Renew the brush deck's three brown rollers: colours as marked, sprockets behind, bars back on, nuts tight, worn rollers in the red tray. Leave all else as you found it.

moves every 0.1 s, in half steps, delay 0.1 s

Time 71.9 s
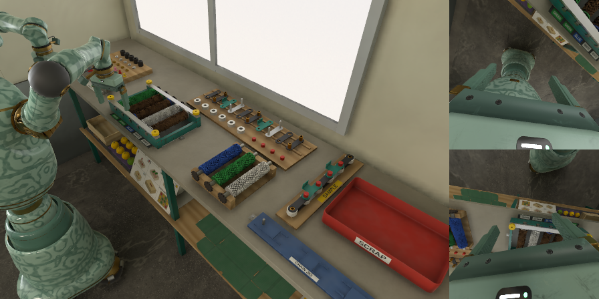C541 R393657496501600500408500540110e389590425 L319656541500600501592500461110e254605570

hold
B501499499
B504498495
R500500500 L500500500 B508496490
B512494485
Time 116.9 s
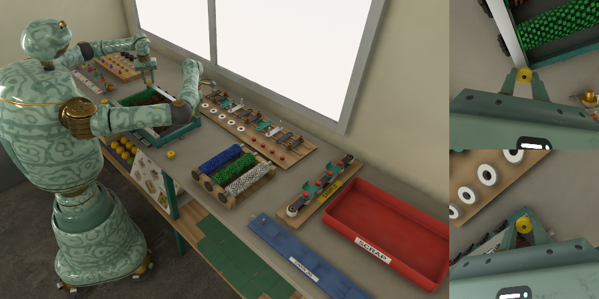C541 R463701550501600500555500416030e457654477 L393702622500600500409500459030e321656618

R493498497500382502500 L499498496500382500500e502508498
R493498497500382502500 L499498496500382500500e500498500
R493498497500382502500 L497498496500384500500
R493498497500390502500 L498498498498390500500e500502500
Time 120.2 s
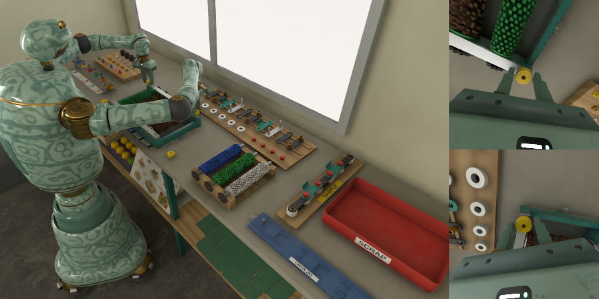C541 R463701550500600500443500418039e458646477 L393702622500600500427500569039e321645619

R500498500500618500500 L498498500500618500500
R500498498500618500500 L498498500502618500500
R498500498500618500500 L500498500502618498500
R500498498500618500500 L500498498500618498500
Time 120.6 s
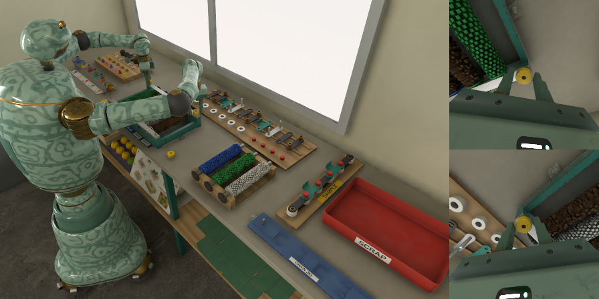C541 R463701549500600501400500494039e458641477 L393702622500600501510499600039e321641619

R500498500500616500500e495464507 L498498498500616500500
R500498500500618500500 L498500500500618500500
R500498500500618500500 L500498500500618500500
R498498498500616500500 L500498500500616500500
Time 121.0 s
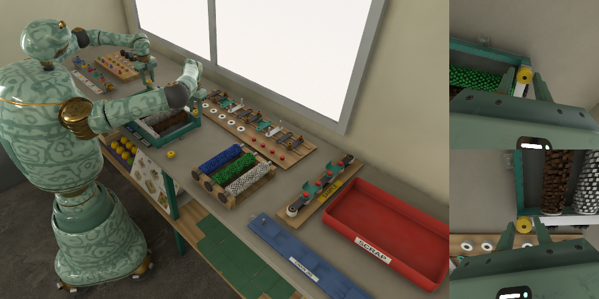C541 R463701550500600500433500574039e456634478 L393702622500600500584500555039e321638618

R500498498500616500500 L500500500500616500500
R500498500500618500500 L500498500500618500500
R498498500500616500500 L498498498500618500500
R498498498500610500500 L498498498502610498500
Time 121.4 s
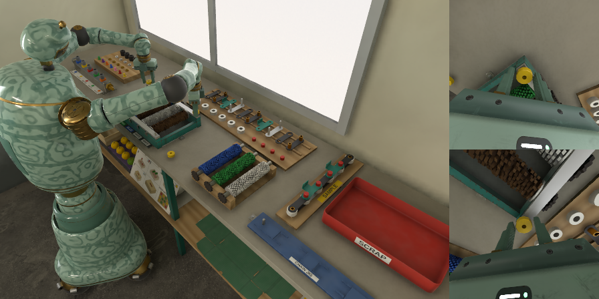C541 R463701550500600500516500599039e455628480 L393702622500600500595500469039e322635618

R500498498500570500500 L500498498500570498500
R500498500500522500483 L500500500500522500483
R500498500500458500500 L500500500500458502500
R500500498500408500500e507518493 L500498498500408500500
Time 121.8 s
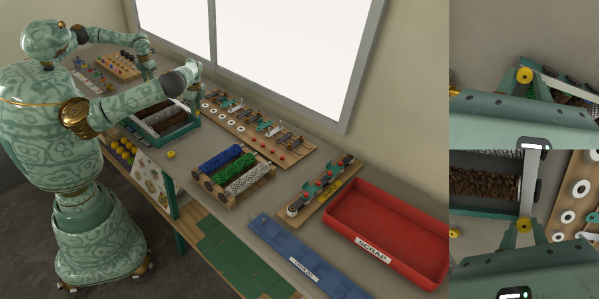C541 R463701550500600500533500594030e454627480 L393702622500600500588500453031e322635618

R500500498500386500500 L498498500500386500500
R500500498500380500491 L498498500500380500500
R500500498500382500500 L498498500500382500500
R498500498500382500500 L498498500500382500500e494518503
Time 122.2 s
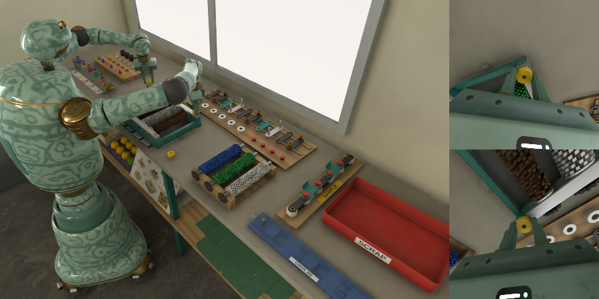C541 R463700550500600500448500585030e456633479 L393702622501600500592499538030e321637618

R498500500500382500500 L498498500498382500500
R498500500500382500500 L496498499498382500500
R498500500500384502500 L496498499500384500500
R498500498500382502500 L498498498500382502500
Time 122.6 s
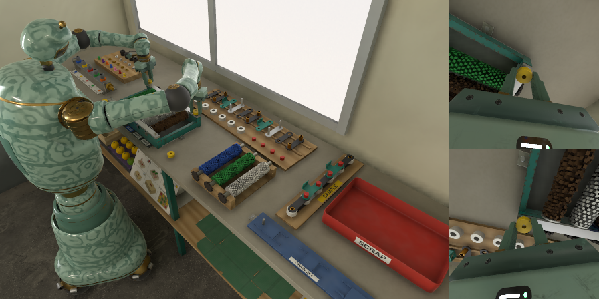C541 R463700549500600500401500512030e457639477 L393702622501600500528499596030e321641619

R498500498500384500500 L498498498498384502500
R498500500500382502500 L496498499498382500500
R498500500500382502500 L496498499498382500500
R496500501500382500500e500520500 L496498499498382500500
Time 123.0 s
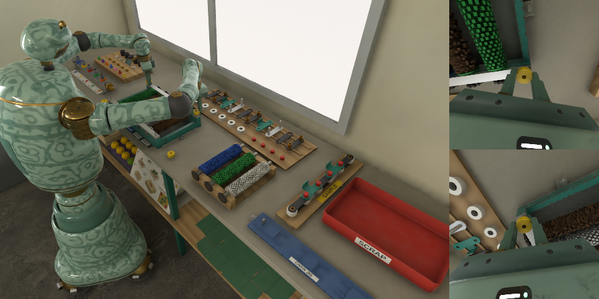C541 R463700549500600500428501431030e458645477 L393701622501600501443500582030e321644619

R496500499500382500500 L497498496498382500500
R496500499500382500500 L497498496498382500500
R496500499500382500500 L497498496498382500500e500526500
R496500499500382500500 L497498496498384500500
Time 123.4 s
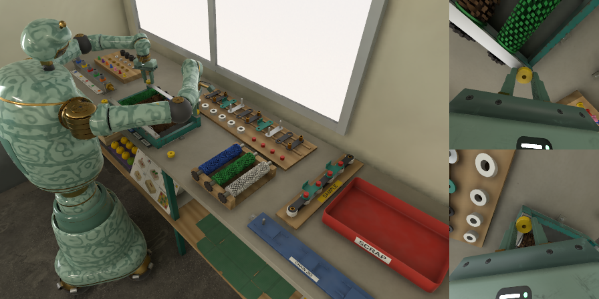C541 R463700550501600501510501400030e458650477 L393701622500600501400500506030e321648619

R496500499498382500500 L497498496498384498500
R496500499498382500500 L497498496498382498500
R496500499500382500500 L497498496498382498500
R496500499500384502500 L497498496498384500500
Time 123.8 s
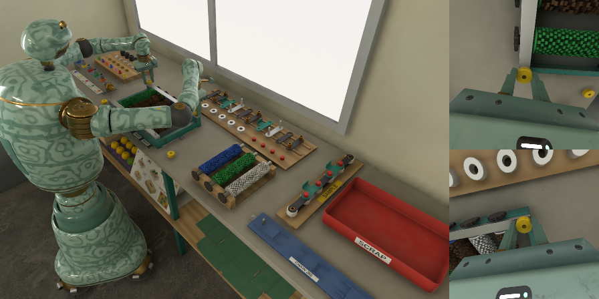C541 R463700550501600501584500445030e457656478 L393701622500600501433501426030e321653619

R496500499500382500500 L497498496498382500500
R496500499500390500500 L498498498498390500500
R496500499500432500500 L498498498498432500500
R496500499498476500500 L498498498498476500500
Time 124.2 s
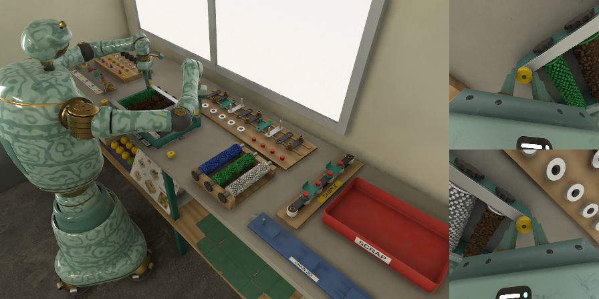C541 R463700550501600501599499515030e456661479 L393701622500600501500501400030e321657618

hold
hold
R496500499500550500510 L500498498500550500510
R496500499500600500509 L500498498500600500509
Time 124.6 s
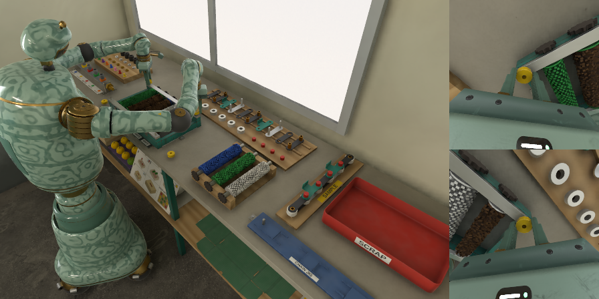C541 R463700550501600501600499503030e456660479 L393701622500600501487501401035e321656618

R496500499500618500500 L498498498500616500500
R496500499500622500500 L498498498500618500500
R496500499500620500500 L498498500500618500500
R498500498500620500500 L500498500500618500500
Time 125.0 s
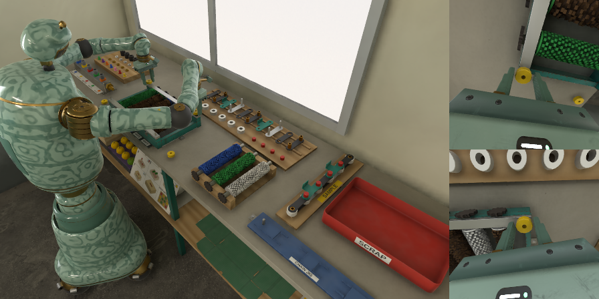C541 R463700550500600500564500424039e457654478 L393701622500600501414500449039e321650619

R500498500500616500500 L500498498500616500500
R500498500500618500500 L500498498500618498500
R500498498500618500500 L498498500500618498500
R498498498500616500500 L498500500500616500500
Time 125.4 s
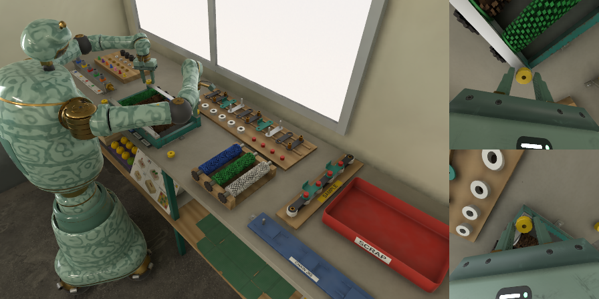C541 R463700550500600500481501402039e458649477 L393701622500600500406500534039e320646619

R500498498500618500500 L500498500502618500500
R500498500500618500500 L500498498502618498500
R500498500500618500500 L498498498500618498500
R500498498500616500500 L498498500500616500500
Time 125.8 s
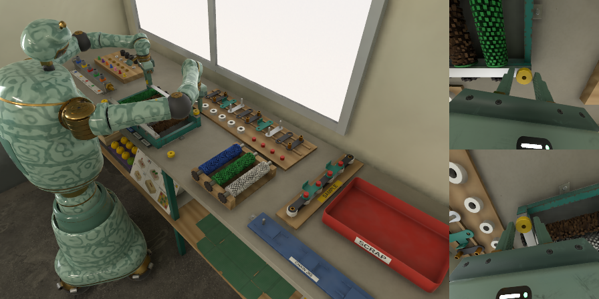C541 R463700550500600501411501454039e458643477 L393701622501600500469500595039e320642619

R500498498500616500500 L500498500500616500500
R500498498500616500500e495464507 L500498500500616500500
R498498500500618500500 L500500500502618500500e500492498
R498496500500618500500 L498498498502618498500
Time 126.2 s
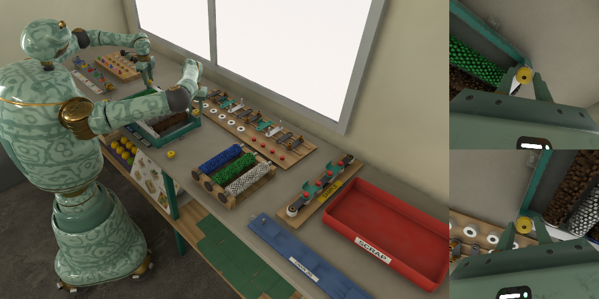C541 R463700550500600500408500540039e457636478 L393701622500600501554499584039e321639618

R500498500500618500500 L498500498500618500500
R500498500500618500500 L500498500500618500500
R500498498500618500500 L500498500500618500500
R498498498500616500500 L500498500500616500500
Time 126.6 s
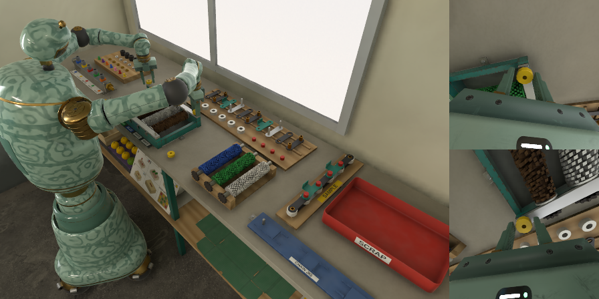C541 R463700550500600500474500597039e456630479 L393701622501600500599499510039e321636618

R500498500500618500500 L498498500500618500500
R500498500502610500500 L500498498500610500500
R500498498502570498500 L500498498500572500500
R500498498500522500483 L500500498500522500483
